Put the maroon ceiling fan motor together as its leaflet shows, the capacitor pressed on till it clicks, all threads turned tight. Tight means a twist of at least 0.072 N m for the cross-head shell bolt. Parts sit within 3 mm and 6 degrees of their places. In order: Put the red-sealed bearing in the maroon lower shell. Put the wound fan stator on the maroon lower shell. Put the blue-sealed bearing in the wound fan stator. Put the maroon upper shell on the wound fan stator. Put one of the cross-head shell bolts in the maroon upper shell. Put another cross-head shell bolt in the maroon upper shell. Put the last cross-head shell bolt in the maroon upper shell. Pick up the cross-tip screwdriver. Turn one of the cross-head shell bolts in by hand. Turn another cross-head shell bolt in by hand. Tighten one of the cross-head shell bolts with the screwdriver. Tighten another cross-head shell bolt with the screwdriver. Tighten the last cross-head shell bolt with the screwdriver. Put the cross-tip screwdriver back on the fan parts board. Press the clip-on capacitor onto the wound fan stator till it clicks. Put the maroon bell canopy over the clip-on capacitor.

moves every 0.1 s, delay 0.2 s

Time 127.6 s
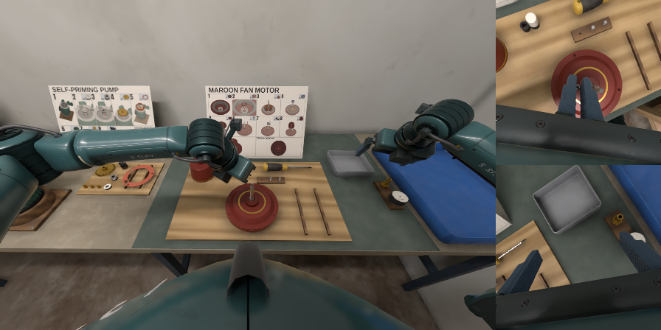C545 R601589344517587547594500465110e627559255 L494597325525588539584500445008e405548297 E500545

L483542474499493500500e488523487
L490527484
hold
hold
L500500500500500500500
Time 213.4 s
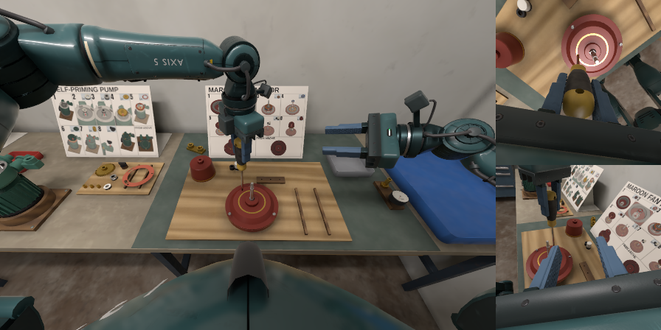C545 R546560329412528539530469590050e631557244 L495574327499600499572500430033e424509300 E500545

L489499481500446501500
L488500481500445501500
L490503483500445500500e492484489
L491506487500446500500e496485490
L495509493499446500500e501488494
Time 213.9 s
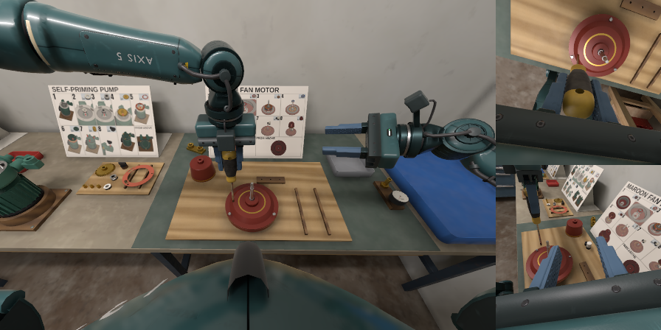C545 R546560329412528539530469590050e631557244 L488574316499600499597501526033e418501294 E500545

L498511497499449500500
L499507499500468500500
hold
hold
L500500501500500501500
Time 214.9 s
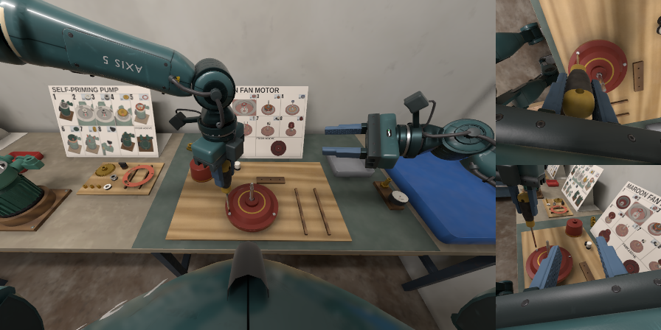C545 R546560329412528539530469590050e631557244 L486578314499600499550502587033e419497292 E500545

L500508499
L500506499
L500506500
L500506500
L500505500
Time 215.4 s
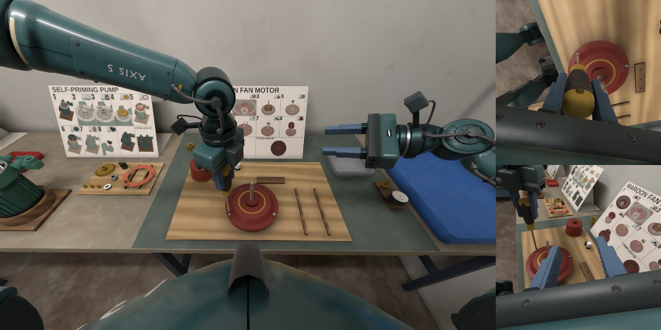C545 R546560329412528539530469590050e631557244 L486582313499600499550501587033e420498293 E500545

hold
hold
L500505500500522499500
L500505500500545499500
L500505500499553499500
L500505500499554499500
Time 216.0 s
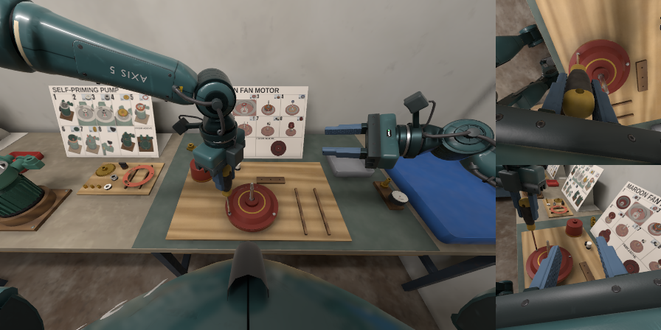C545 R546560329412528539530469590050e631558244 L486582314499600499567501574033e419501295 E500545

L500504499500554500500
L500504499500554499500e497511503
L500504500499554499500e496511503
L500504500499555500500e497512504
L500504499500555500500e496513504
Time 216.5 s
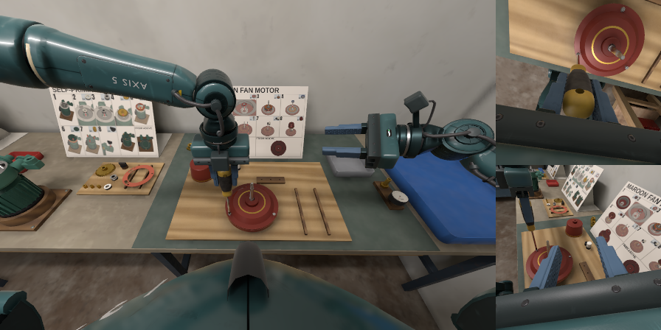C545 R546560329412528539530469590050e631557244 L487582313499600499598501483033e416507297 E500545

L499504499500554499500e497512503
L499504499499554499500e496510502
L500504500499554499500e497509502
L500504500499554500500
L499504499499555500500
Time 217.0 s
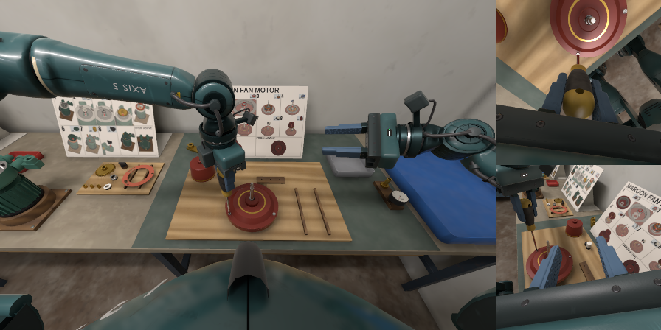C545 R546560329412528539530469590050e631557244 L487582313499600499538500407033e415512298 E500545

L499504499499555499500
L499504500499554499500
L499504500499554500500e498509502
L499504500499554500500e498506501
L499504500499554500500
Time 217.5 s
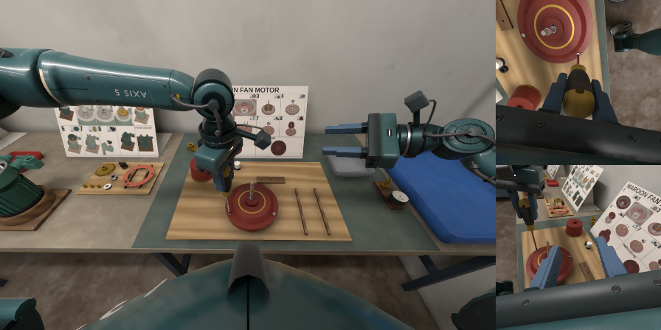C545 R546560329412528539530469590050e631557244 L486582313499600499441499419033e414517299 E500545

L499504500499554500500
L499504500499555500500
L499504500500555500500e498507501
L499504500499554500500e499505501
L500503500499549500500
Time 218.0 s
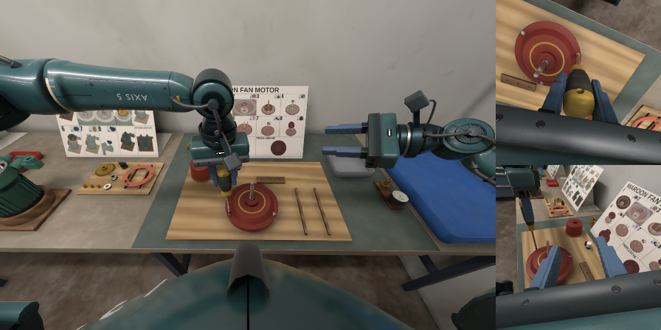C545 R546560329412528539530469590050e631557244 L486582313499600499400499507033e413520299 E500545

L500498500499524500500
L500494500500494500500
L500493499500469500500
L500496499500453500500
L500499500500446500500e501491498
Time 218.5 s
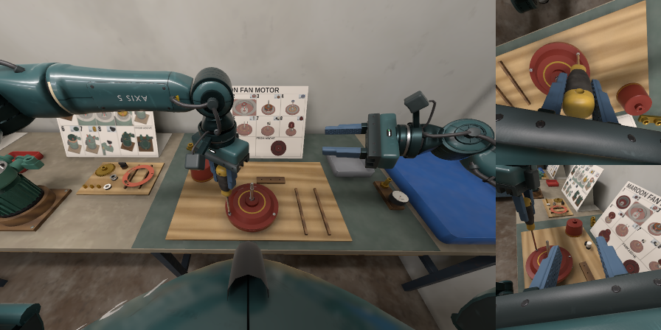C545 R546560329412528539530469590050e631557244 L486581313499600499410500544033e413520299 E500545

L500500500500445500500
L500500499500445500500
L500500499500446500500
L501500500500445500500e502490498
L501500500500445501500
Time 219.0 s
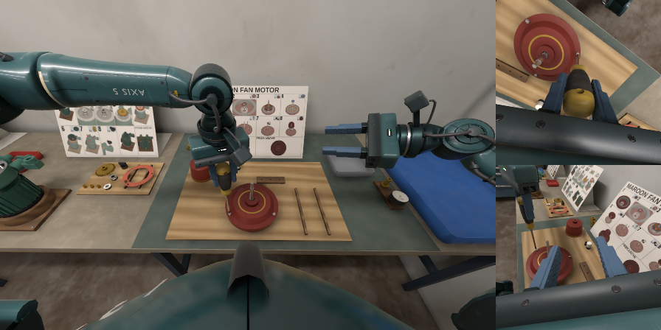C545 R546560329412528539530469590050e631557244 L486580313499600499415499448033e413517298 E500545

L501499500500445501500
L500500500501445500500
L500500501501445500500e502489497
L500500500500445500500
L501499500500445500500
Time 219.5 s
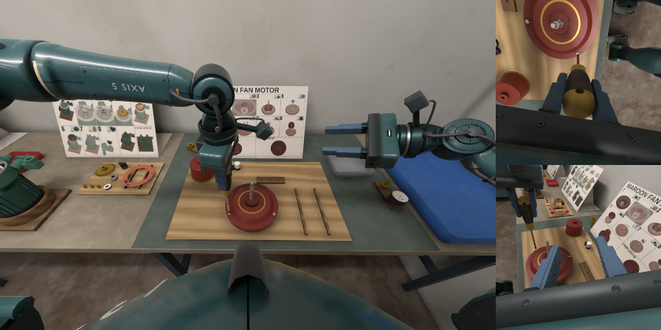C545 R546560329412528539530469590050e631557244 L486580313499600499501499400033e414511297 E500545

L501500501500445500500
L500500501500445501500e505489497
L500499500500445501500
L500499500500445500500
L500500500500445500500e504486495
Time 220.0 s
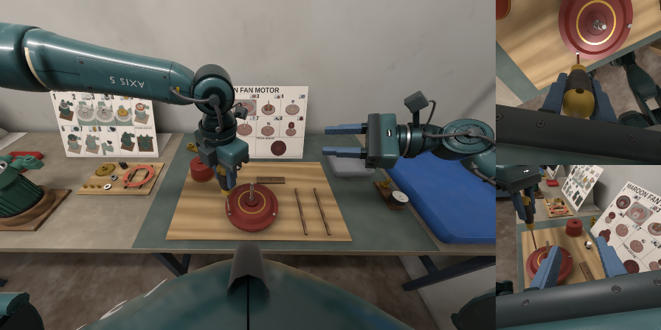C545 R546560329412528539530469590050e631557244 L487580313499600499587500450033e416506296 E500545

L499500501500445501500
L500499501501445501500
L500500500501445500500
L499501500500447500500
L499505500500460500500
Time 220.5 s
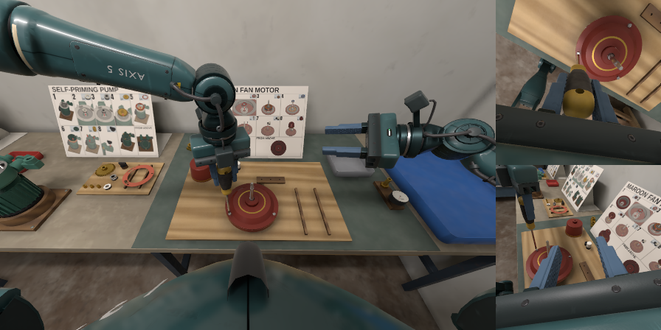C545 R546560329412528539530469590050e631557244 L487580313499600499587501549033e419499293 E500545

L500509500500475500500
L500507500500488500500
hold
hold
hold
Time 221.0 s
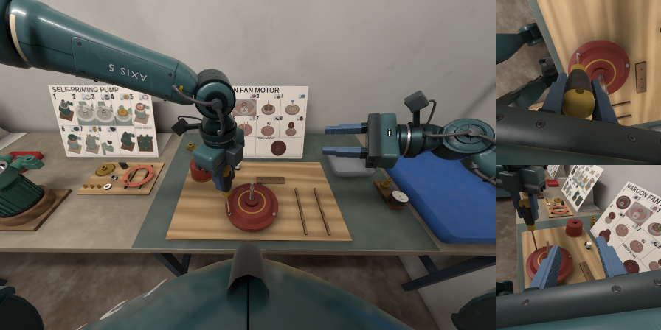C545 R546560329412528539530469590050e631557244 L486582314499600499549501587033e421497293 E500545

L500503500500523500500e499504502
L500503500500545500500
L500503500499554500500
L500503500499555499500
L500503500500555499500
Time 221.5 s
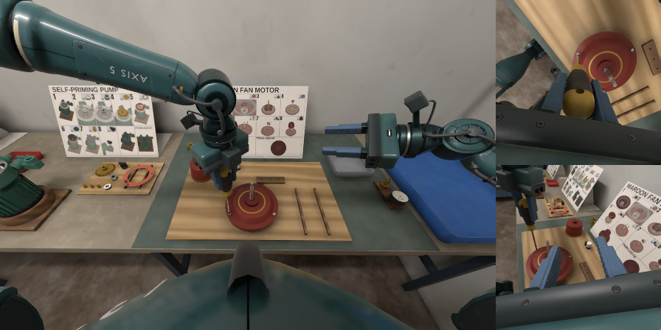C545 R546560329412528539530469590050e631557244 L487582313499600499586502551033e419500294 E500545

L500503499500555499500e495512504
L500503499500555500500
L500504499499555500500
L500504500499555499500
L499504499499555499500e495512503
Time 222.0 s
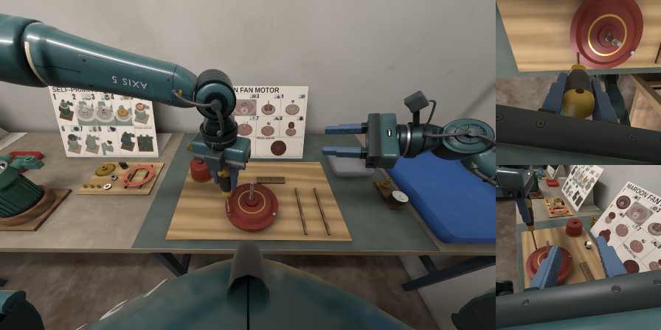C545 R546560329412528539530469590050e631557244 L487582313498600499589501454033e417506297 E500545

L499504499499555499500e496509502
L500504499499555500500
L500504499499555500500
L499504499499555499500
L498504500499555499500
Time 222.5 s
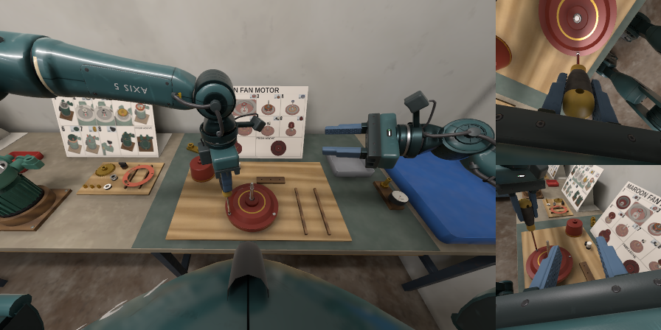C545 R546560329412528539530469590050e631557244 L487582313498600499508499400033e415511298 E500545

L499504500499555499500e498510502
L499504500499555500500e498506501
L499504500499555500500
L499504500499555500500
L499504500499555500500
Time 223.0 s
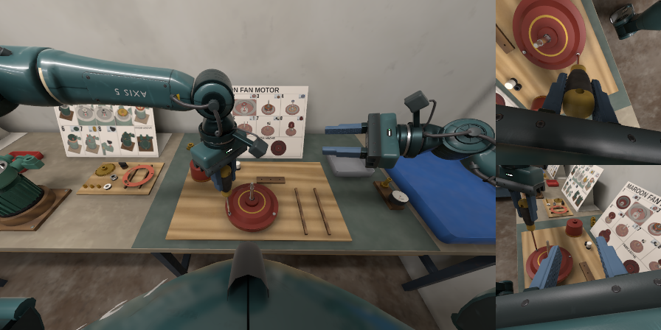C545 R546560329412528539530469590050e631557244 L486582313499600499420499440033e414516299 E500545

L499504500499555500500
L499504500499555500500e498507501
L499504500499555500500e498506501
L499503500499550500500e498506501
L499498500499525500500
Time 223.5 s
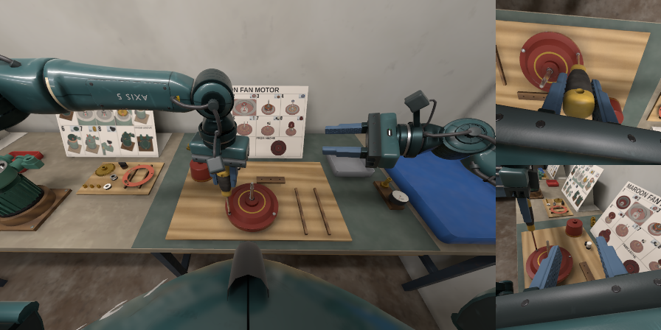C545 R546560329412528539530469590050e631557244 L486582313499600499407499536033e413520299 E500545

L499494500500495500500
L500493499500469500500
L500497499500453500500
L500500500500446500500e501491498
L500500500500445500500
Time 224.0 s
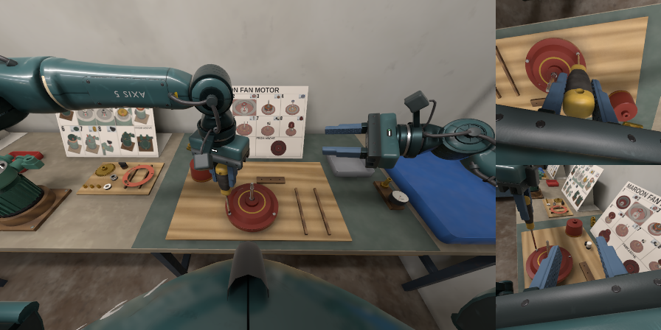C545 R546560329412528539530469590050e631557244 L486580313499600499402499518033e413519299 E500545

L501499500500445500500
L501500499500445500500
L501500500500445500500e502491498
L500499500500445500500
L500499500500445501500
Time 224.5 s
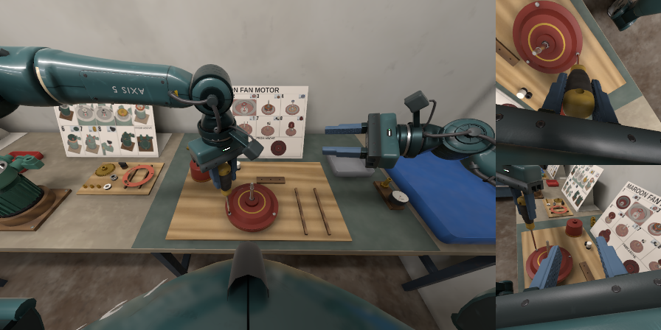C545 R546560329412528539530469590050e631557244 L486580313499600498435498424033e414514298 E500545

L500500500500445501500e505490498
L501500500501445500500
L501500500501445500500
L501500500500445500500e504489497
L500499501500445500500
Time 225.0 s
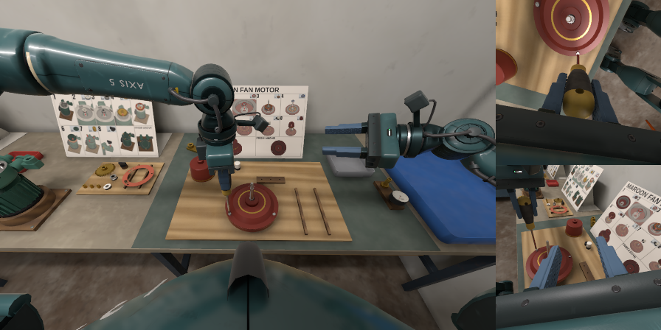C545 R546560329412528539530469590050e631557244 L487580313499600499532499405033e415509297 E500545

L500499501500445501500
L500500500500445500500
L500500501500445500500e505487496
L500500500500445500500
L500499500500445501500
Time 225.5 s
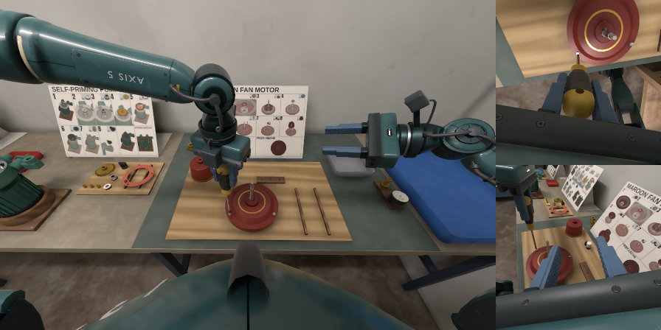C545 R546560329412528539530469590050e631557244 L487580313500600499598500479033e417503295 E500545

L500500500500445501500
L499500501500445500500e508485493
L499500501500447500500
L500504500500460500500
L500509500500475500500
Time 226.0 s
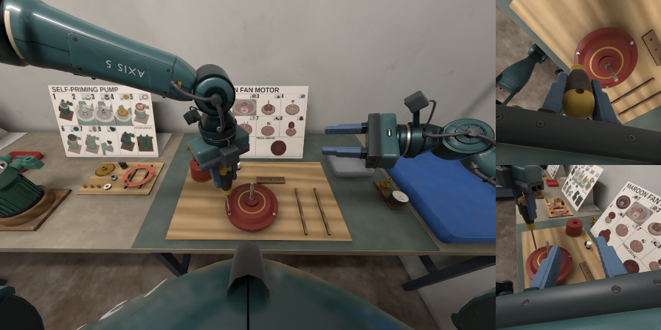C545 R546560329412528539530469590050e631557244 L486580313499600499568502573033e421495292 E500545

L500507500500488500500
L500503500500496500500
hold
hold
L500503500500523500500
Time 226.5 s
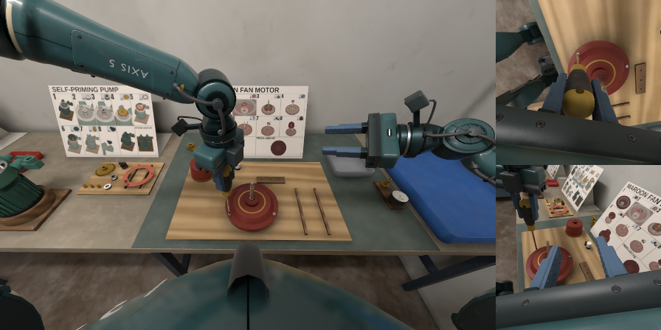C545 R546560329412528539530469590050e631557244 L486582314499600499549502587033e423494292 E500545

L500503500500546500500
L500504500500554499500
L500504500500555499500
L500504500500555500500
L500504500500555500500e495512505
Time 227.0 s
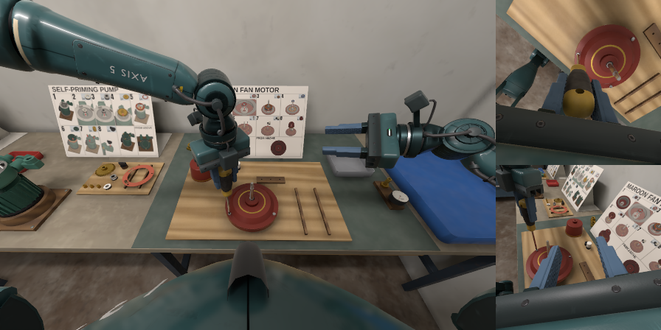C545 R546560329412528539530469590050e631557244 L487582313499600499595501533033e419500294 E500545

L500504500499555499500e494512504
L500504499499555499500e494513504
L500504499500555499500e494513504
L500504499500555499500e494513504
L499504500499555499500e496514504
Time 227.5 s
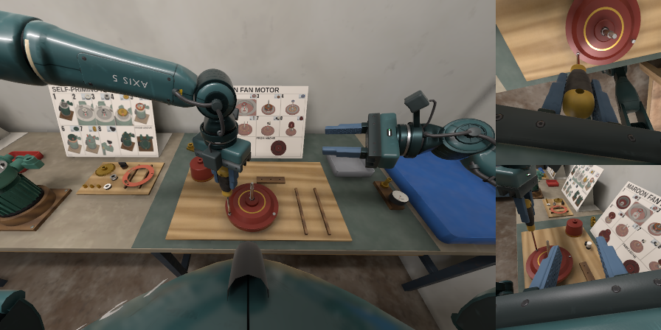C545 R546560329412528539530469590050e631557244 L487582313499600499578501437033e417506296 E500545

L499504500499556499500e495513503
L499504499499555499500
L499504499500555500500
L499504500499555500500
L499504500499555500500
